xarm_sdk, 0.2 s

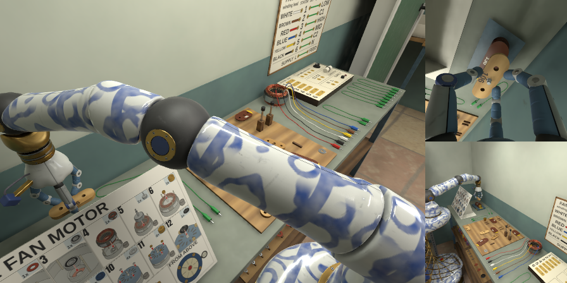R 692 152 138, 0 1 -100, 98 -18 0, 38, tips 0 -35 146, 20 12 145, -19 11 146. Base. Camera 201 234 632, 44 -62 -65, -81 -58 0
arm.set_servo_cartesian([692.3, 152.0, 138.3, -179.9, -0.7, 79.7])
arm.set_gripper_position(228)
arm.move_thumb(0.0, -35.2, 146.5)
arm.move_index(20.4, 11.8, 145.5)
arm.move_middle(-19.1, 11.4, 145.7)
base.move(0.0, 0.0, 0.0)

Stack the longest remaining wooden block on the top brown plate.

arm.set_servo_cartesian([692.4, 152.1, 134.9, -179.9, -0.7, 79.8])
arm.set_gripper_position(137)
arm.move_thumb(0.0, -22.0, 142.6)
arm.move_index(19.8, 4.4, 144.0)
arm.move_middle(-17.1, 1.8, 143.3)
